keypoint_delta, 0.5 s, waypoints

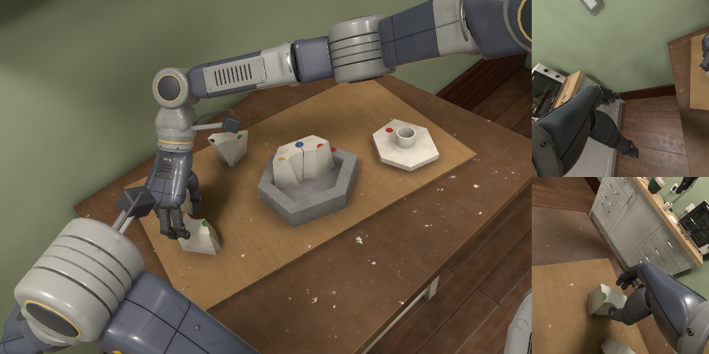R -234 662 542, 0 100 0, -34 0 -94, 45, tips 15 17 124, 23 77 125, 6 76 125, -10 40 66, -22 39 60. L -275 489 237, 0 100 0, 94 0 -33, 96, tips 15 12 123, 21 -106 124, 4 -106 125, -13 -107 122, -28 -104 102. Base. Camera 755, -10 72 69, 99 14 0

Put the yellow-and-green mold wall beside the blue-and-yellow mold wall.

R500526500494500485505500515t500508500i500491500m500490500l500500500 L500500500 B500500500
